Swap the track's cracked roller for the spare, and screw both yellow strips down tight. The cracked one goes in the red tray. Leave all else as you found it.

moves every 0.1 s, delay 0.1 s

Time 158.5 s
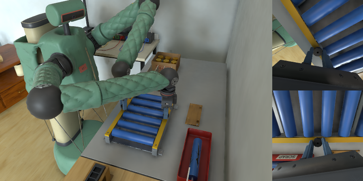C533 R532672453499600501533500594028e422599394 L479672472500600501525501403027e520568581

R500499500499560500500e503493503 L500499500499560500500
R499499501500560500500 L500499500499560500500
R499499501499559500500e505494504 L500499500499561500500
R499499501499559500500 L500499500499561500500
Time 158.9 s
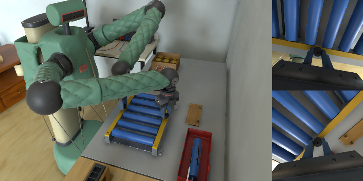C533 R533672453500600501588500548027e422595395 L479672472500600501455501411027e526576582

R499499501499559500500e504493504 L500499500499560500500
R499499501499559500500 L500499500499560501500
R499499501500559500500e506491506 L500499500500561501500
R499499501500558500500e506491506 L500499500499559501500e511529498
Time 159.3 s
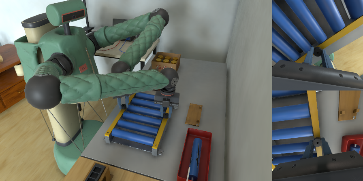C533 R533672453500600500591500458027e422589397 L479672472501600500401501485027e533591583

R499499501500559500500 L500499500499560501500
R499499501500559501500e507490507 L500499500499560501500
R499499501500559501500 L500499500500560501500
R499499501500558501500e507490507 L500499500500559501500
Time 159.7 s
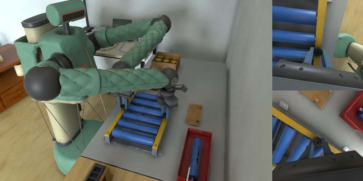C533 R533672453500600500539500408027e422585399 L479672472501600500417500556027e535597583

R499499501500559501500 L500499500500560501500
R499499501500559501500e508488509 L500499500500560501500
R499499501500559501500 L500499500500561501500e505523498
R499499501500558500500 L500499500500560501500
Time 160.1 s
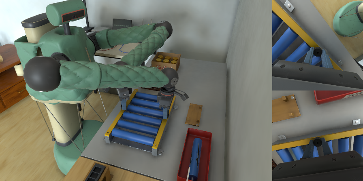C533 R533672453500600500458500409027e422578403 L479672472500600500485500599027e538606583

R499499501500559500500e509485512 L500499500500560500500
R499499501500558500500 L500499500500559500500
R499499501500560500500e510484514 L500499500500561500500
R499499501500559500500 L500499500500560500500
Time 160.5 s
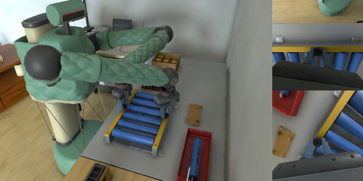C533 R533672453500600500405500469027e423570408 L479672472500600500563500578027e539612582

R499499501500559500500e511483517 L500499500500560500500
R499499501500558500500 L500499500500559500500
R499499501500558500500e513481521 L500499500500560500500
R499499501500543500500 L500499500500544500500
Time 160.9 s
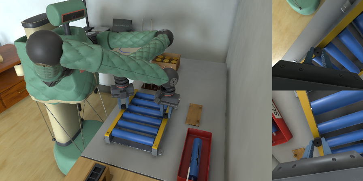C533 R533672453500600500413500549027e425561415 L479672472500600500600500506027e540619582

R499499501500520500500 L500499500500521500500
hold
hold
R499499501500499500512 L500499500500500500512
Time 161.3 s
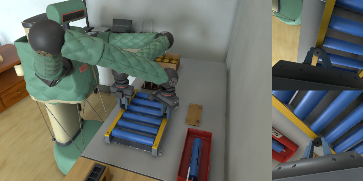C533 R533672453500600500438500579027e425556420 L479672472500600500594500467027e541621581

hold
hold
hold
hold
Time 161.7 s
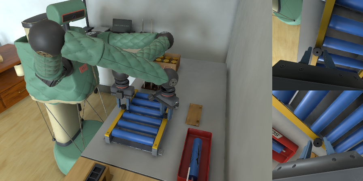C533 R532672452500600500438500579039e425556419 L480672471500600501594501467039e541621581

R500497502500484500500 L499498502500484500500
R500497502500462500500e503523482 L499498502500462500500e499493500
R499499500500447500500 L500498501500447500500
R499499500500443500500e502531477 L500499500500443500500
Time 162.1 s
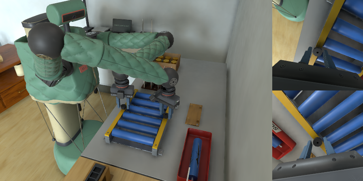C533 R533672453500600500421500562039e425559417 L480672472500600500600500490039e540620581

R499499501500443500500 L499499501500443500500
R500498502500443500500e503528483 L499498502500443500500
R499498502500444500500 L499498502500444500500
R500498502500442499500e503526485 L500498501500442500500e497488500
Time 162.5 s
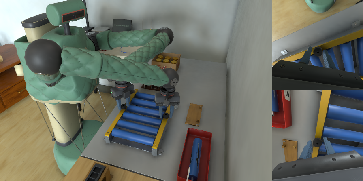C533 R533672453500600500403500475039e423571407 L480672472499600500569500573039e540613582

R499498501500441499500 L500498501500441500500
R499499501500440500500e504525487 L499498501500440500500
R499499501500440500500 L499499501500440500500
R500499501500440500500e505524490 L499498501500440500500
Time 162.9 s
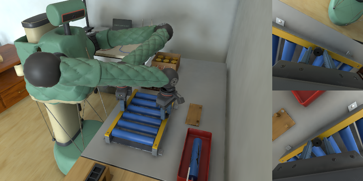C533 R532672452500600500444500417039e422577403 L480672472500600500503500600039e538608583

R500498501500441499500 L500498501500441500500
R499499502500440500500e504521492 L500498501500440500500e494482499
R499498502500440500500 L500498501500440499500
R499498501500439500500e504520492 L499498502500439499500
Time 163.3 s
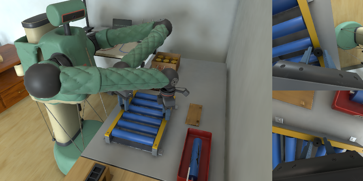C533 R533672452500600500525500403039e422584400 L480672472500600500428500569039e536600583

R500498501500440499500 L499498501500440500500
R500499501500441500500e505518494 L499498501500441500500
R500498502500441500500 L500499501500441500500
R499499501500441500500e504517495 L500498502500441500500
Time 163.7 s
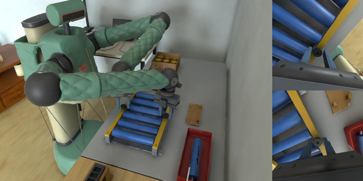C533 R533672452500600500594500465039e422591396 L480672472500600500402500480039e532588583

R499498501500441500500 L500498501499440500500
R499499501500450500475e505515496 L499498501500450500475e489481496
R500498502500473500500 L499498501500474500500
hold
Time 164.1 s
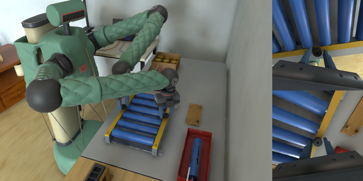C533 R532672452500600500593500538031e422595395 L480672472500600500442500419039e527579582

hold
L499499501
R499498501
hold
L499499501500500500500
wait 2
R499498501500523500500 L499499501500522500500
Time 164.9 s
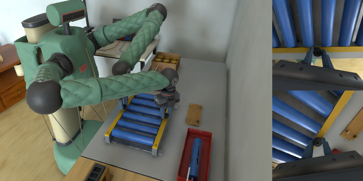C533 R533672452500600500592500540029e422595395 L480672472500600500443500417028e527579582

R499498501500545500500e505495504 L499499501500543500500
R499498501500555500500 L499499501500554500500
R499498501500557500500e505493504 L499499501500556500500
R499499501500557500500 L499499501500555500500
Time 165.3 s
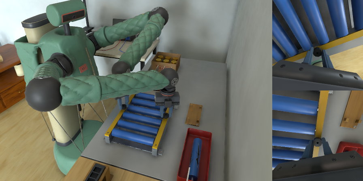C533 R533672452500600500600500491029e422592396 L480672472500600500412500453028e531586583

R499499501500556500500e506492505 L499499502500555500500
R499499501500556501500e507493506 L500499502499555500500
R499499501500557501500 L500499502500556500500
R499499501500556501500e507491507 L501499501500555500500e507524498
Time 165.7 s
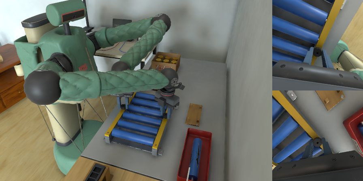C533 R532672453501600500563500422029e422587398 L479672472500600500404500530028e535596583

R499499501500556501500 L501499501500554500500
R499499501500557500500e507490507 L501499501500555500500
R499499501500555500500 L501499501500553500500
R499499501500549501500e507491507 L501499501500548500500
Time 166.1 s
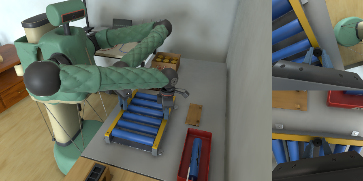C533 R532672453500600500487500401028e422581401 L479672472500600500453500588028e537603583

R499499501500543501500 L502499500500543500500
R500499501500541500500 L502499500500540500500
R500499501500541500500e507492508 L502499500500539500500e503513497
R499499500500541500500 L502499500499539500500
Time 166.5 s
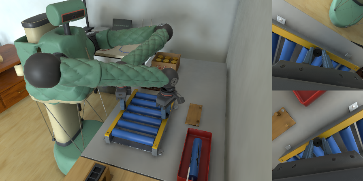C533 R532672453500600500431500427029e423576404 L479672472499600500514500599028e539610583

R499498500500540500500e507492508 L502499499499539499500
R499498501500539501500 L502499499499540499500
R499498501499539501500e509490509 L500499500499540499500
R499498502499540500500e507499503 L499499501500540500500
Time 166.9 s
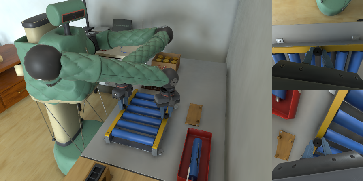C533 R533672452500600500403500475027e423571407 L480672472500600500564500577029e540613582

R499498502500541500500e506507498 L499499502500539500500
R499498501500541500500 L499499501500539500500
R499498501500539500500e508495506 L499499501500538500500
R499498502500526500500 L499499502500525500500
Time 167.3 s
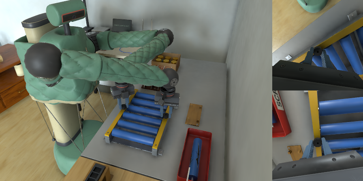C533 R533672452500600500404500528029e423569408 L480672472500600500595500533027e540617582

R500498501500512500500
R499498501 L500499502500504500500
hold
hold
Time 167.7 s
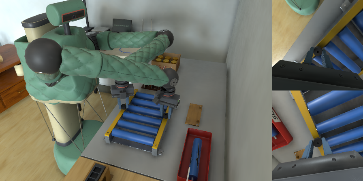C533 R533672452500600500412500548029e424567410 L480672472500600500599500513027e540619581

L500499502500522500500
L500499502500538500500
L500499502500532500500
hold
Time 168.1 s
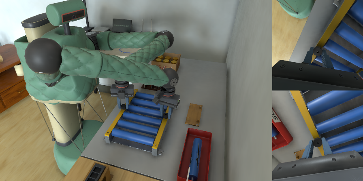C533 R533672452500600500413500548029e424567410 L479672472500600500599501488029e541620581

L500499501500504500500
hold
R499498501500501500500
R499498501500501500517 L500499501500501500517
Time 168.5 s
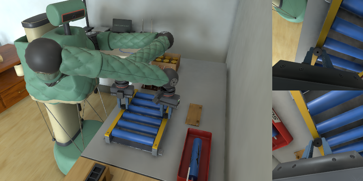C533 R533672452500600500413500549029e424567410 L479672472499600501597501477029e541621581

hold
hold
hold
R500497502 L499497501
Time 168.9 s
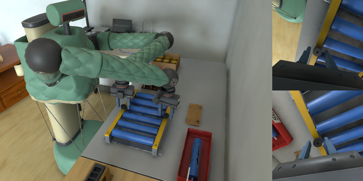C533 R532672452500600500413500549046e423567410 L480672472499600501597501476046e541621581

R500490502 L499491501
R499481501499499500500 L500482502499499499500
R498469498498493498500e492498499 L500470504497493498500
R495461495496486495500e483498496 L500461507494486498500e501477512
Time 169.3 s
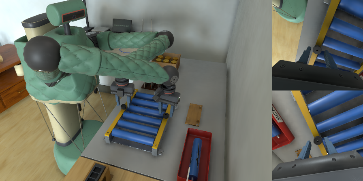C533 R532668452500600500412500548046e423566410 L480668472500600500597500477046e540620581

R489460487493478492500e472500490 L501460516491478498500
R484465479491473491500e465504486 L502464525488472498500
R480472473489470491500e459511482 L503472533486469498500
R477479470487470492500e457516482 L504479536486470499500
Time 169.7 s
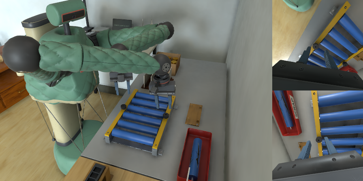C533 R528653445513599492402514517046e409564406 L480653479506599487599495511046e541608591

R475483468486471493500e456519482 L504482539486471501500
R475483468486473494500e457522482 L504483539486472502500
R478484473488478496500 L503485535488477503500
R483487480491485497500 L501488527492485502500
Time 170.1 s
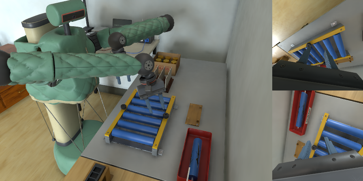C533 R519646432529594483406524474046e389571398 L481646495515595471587502550046e544603611

R490493489494492499500 L501493516496492502500
hold
hold
R500499502500500500500
